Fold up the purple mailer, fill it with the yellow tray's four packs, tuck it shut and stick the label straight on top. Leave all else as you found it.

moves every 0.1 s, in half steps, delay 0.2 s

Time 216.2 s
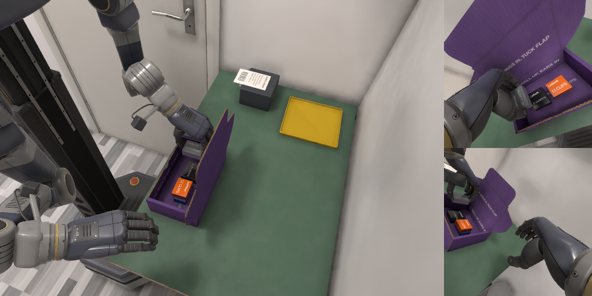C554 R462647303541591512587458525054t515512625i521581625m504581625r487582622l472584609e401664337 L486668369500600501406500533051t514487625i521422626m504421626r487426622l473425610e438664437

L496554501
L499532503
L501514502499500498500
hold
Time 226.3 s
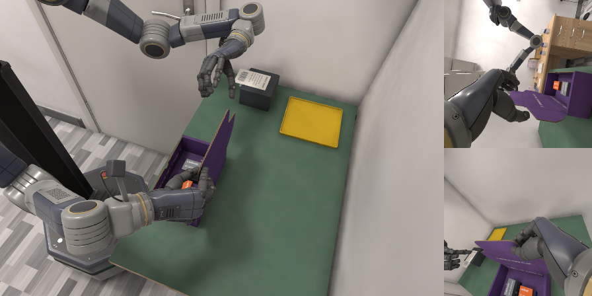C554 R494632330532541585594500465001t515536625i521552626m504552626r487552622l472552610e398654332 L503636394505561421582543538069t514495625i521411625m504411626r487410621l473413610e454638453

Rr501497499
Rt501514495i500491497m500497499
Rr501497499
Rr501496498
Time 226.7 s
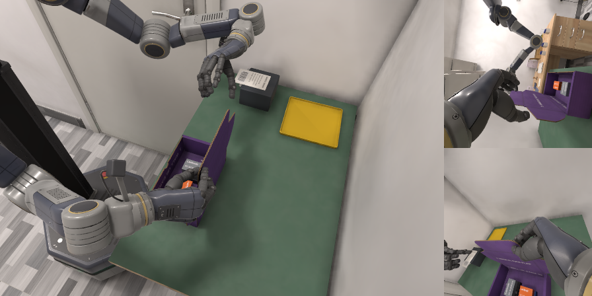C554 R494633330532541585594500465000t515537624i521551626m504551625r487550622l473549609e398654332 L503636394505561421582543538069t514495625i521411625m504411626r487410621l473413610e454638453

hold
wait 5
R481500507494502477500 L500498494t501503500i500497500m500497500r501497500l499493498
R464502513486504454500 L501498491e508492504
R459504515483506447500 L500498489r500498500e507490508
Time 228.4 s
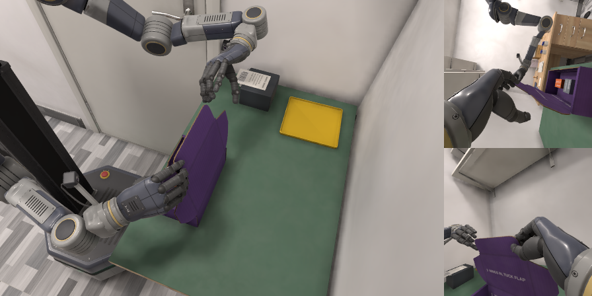C554 R481635335563524574559423475000t519540623i522555627m504550624r488546621l473549609e373663343 L505636389505561421582543538075t515498625i521408625m504408626r487408621l473407608e457635453

R485534505472498451500t493507497i499485495 L504500488
R489534504471496453500t492505498m500499500 L504500488
R492534503467496455500 L504498488
R496532501465494455500 L504498488
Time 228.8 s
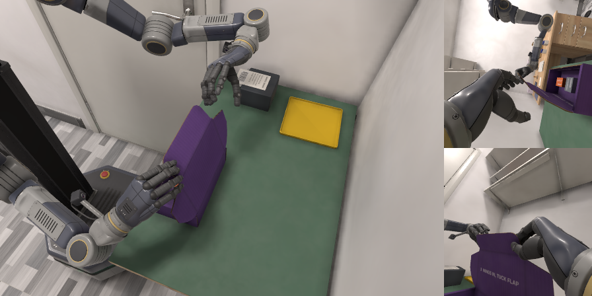C554 R477639337569514571526404493000t520544622i521558628m505551625r488545621l473549609e375663343 L506636387505561421582543538075t515498625i521408625m504408626r487408621l473407608e458634452

R500532500464494458500 L504502488
R504530501461494461500t494505498m500495498r501498499 L499522479
R508530499457494462500 L492540471
R510528499454492466500t495506498i498483494r501495497 L489544476
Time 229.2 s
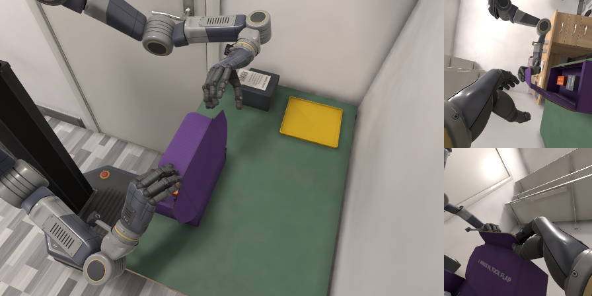C554 R476644337570509571492402519000t517542623i522557628m504553626r487548622l473549609e384661339 L507637384505561421582543538075t515498625i521408625m504408626r487408621l473407608e459633450

R510526499454492467500i498482493 L492540488
R510526499454492467500 L494536496
R510524499458492471500 L496532499
R506520500472494482500t498510496i498487495 L496520501
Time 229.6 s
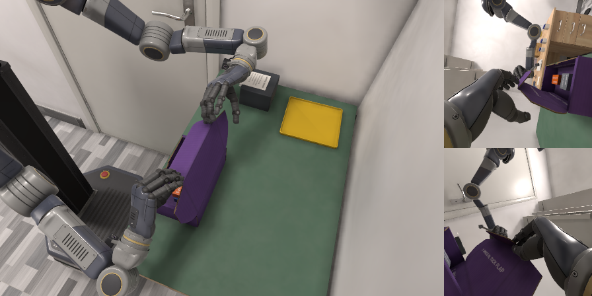C554 R478648336570511570465420548000t514539624i522554627m504553626r486549622l473549609e394656332 L505646380505561421582543538075t515498625i521408625m504408626r487408621l473407608e456636448

Rt500512496
R500512500 Lm500502500
Lm500503500
R500510500501500508500t501509497i499492497m500497499r502496498 L501500497
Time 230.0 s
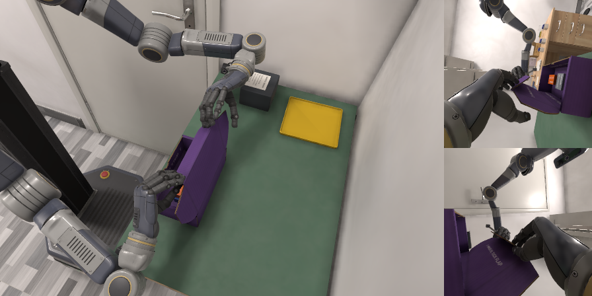C554 R479649336570513570453434559001t513537624i521552626m504552626r486549622l473549609e399652327 L505650380505561421582543538077t515498625i521407625m504406625r487408621l473407608e455638448

R496508501510502516500t500503499i500497499m500499499r501498499 Li500502501
R492504501520502525500t500499500i500501500m500501500r500501500l500501500 Lm501504500
R486500497522502526500t500498500i500502500m500502500r500501500l500503500
R481498490520502520500t501497500i500503500m500503500r500502499l500504500 Li499503500
R476494481512502510500t501496500i500504500m500504500r500504500l500505500 Li500504500
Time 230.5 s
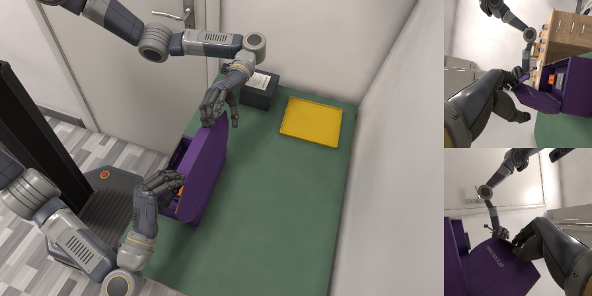C554 R479649336570513570460426554003t512535624i521553626m504553626r486552623l473549609e397654329 L505649380504561421582543538077t515498625i521407626m504407625r487408621l473407608e455637448

R469492473t502489500i500515501m500512500r500512500l499515500
R468492469t502483500i500520500m500519500r500522500l499520500 Li501504500
R471492472t502478500i500523499m500521500r500525500l499523501 Li501505500
R487478481494498502500t501476500i500524499m500521500r501526500l500526499
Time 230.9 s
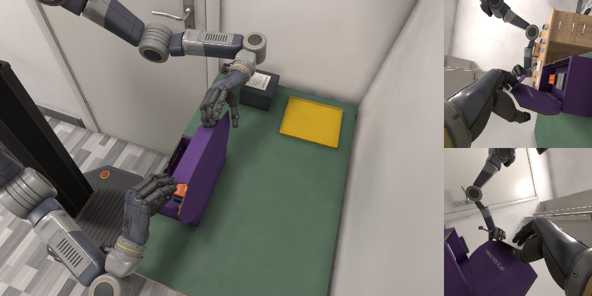C554 R474648332570513571468418547015t513530625i521560627m504560626r486557622l472557610e393656330 L505649379504561421582543538076t515498625i520407625m504409625r487408621l473407608e455637448

R503464490486496503500t500485499i500517499m500518499r501517499l500520498
R510456492484494502500t500493499r501510499l501511497e516484473 Li502505501
R513456493482494502500e513482466 Lm500501500
R514462493478494504500e516480460
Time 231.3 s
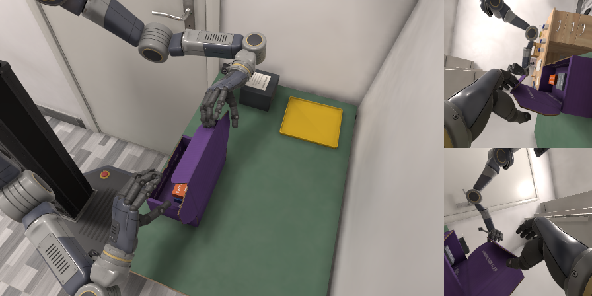C554 R471644327569517571468420551070t515503625i521589626m504587626r487588622l471590609e394655328 L505649379504561421582543538075t515498625i520407625m504409625r487408621l473407608e455637448

R517468494475494502500l500503499e519476457
R521476493475494502500e520470455 Lm500501500
R521484494473492503500e520466455 Li502506501m500500499
R521488494473492503500e520466455 Lm500499500
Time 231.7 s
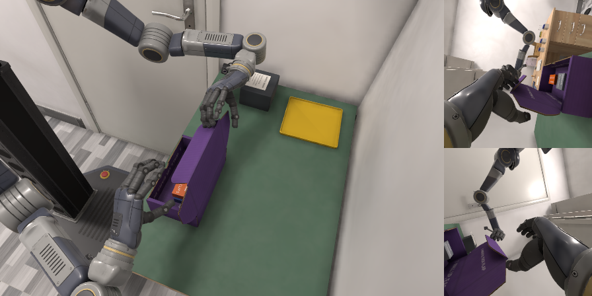C554 R474636325565530570467428561075t515502624i521592625m504592625r487592622l473590609e397651320 L505649379504561421582544538075t515498625i521407625m504409625r487408621l473407608e455637448

R521488494473494503500e519464457
R521488494473494503500
R521490494473494503500
R520490497473494503500
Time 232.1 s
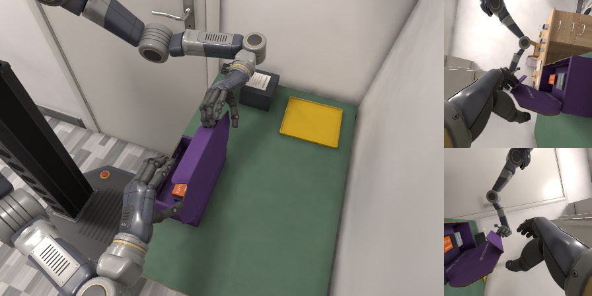C554 R479634324560546566465441573075t515502624i521592625m504592625r487592622l473593608e401644310 L505649379504561421582544538076t515498625i521408625m504408625r487408621l473407608e455638448

R519492500474494505500 Li501506500
R515514507484496503500
R510538517
R506548521 Li500506501
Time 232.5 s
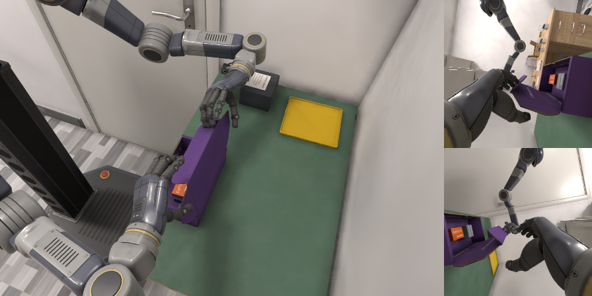C554 R484632322555560558463456581075t515502624i521592625m504592625r487592622l473593608e407635306 L505649379504561421582544538076t515498625i521408625m504408625r487408621l473407608e455637448

R505546520
R501540515
R498534507
R497530503
